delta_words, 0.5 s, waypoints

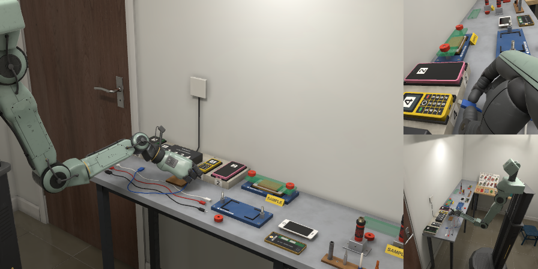R -23 888 1745, 46 70 54, 74 3 -67, 0, tips 22 41 128, 24 68 131, 8 54 75, -14 52 67. Base. Camera 1728, 0 38 92, 100 0 0

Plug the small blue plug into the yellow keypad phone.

R down 1 near 1 tipnear 14 cw 1 tipleft 10t501505498i501495497m500500501r500500500 B500500500
